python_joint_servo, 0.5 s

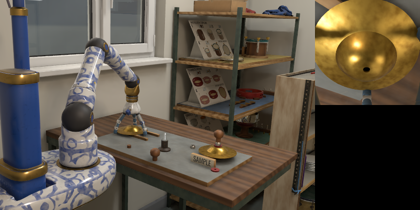R joints -36 42 -21 89 17 52 -83, 542 196 890, 0 0 -100, -5 100 0, 142, tips 0 -88 143, 74 41 145, -72 40 146. Torso joints 524. Base. Camera -712 -1019 1433, 75 62 -23, 65 -76 3
arm.servo_j([-0.636, 0.734, -0.364, 1.548, 0.304, 0.914, -1.448])
arm.gripper.move(0.142)
arm.move_thumb(0.000, -0.088, 0.143)
arm.move_index(0.074, 0.041, 0.145)
arm.move_middle(-0.072, 0.040, 0.146)
torso.move(0.524)
base.move(0.000, 0.000, 0.000)

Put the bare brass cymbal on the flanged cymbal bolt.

arm.servo_j([-0.654, 0.748, -0.356, 1.523, 0.305, 0.917, -1.420])
arm.gripper.move(0.139)
arm.move_thumb(0.001, -0.076, 0.147)
arm.move_index(0.064, 0.033, 0.150)
arm.move_middle(-0.068, 0.037, 0.148)
